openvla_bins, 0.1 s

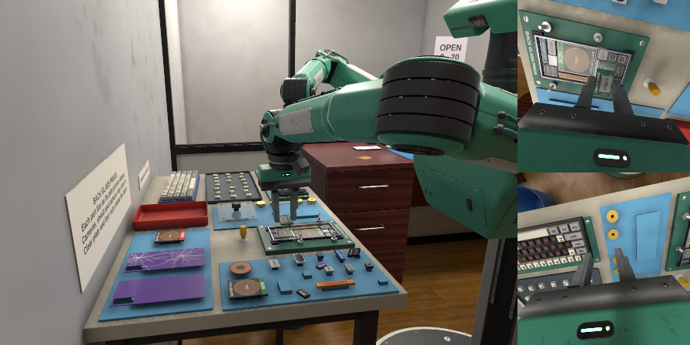R 107 -21 1026, 1 96 27, 15 26 -95, 36. L 60 98 820, 5 95 31, -99 9 -13, 28. Base. Camera 377, -1 -96 -27

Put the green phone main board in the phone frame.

128 128 128 128 128 128 84 128 133 130 128 128 128 61 128 128 128
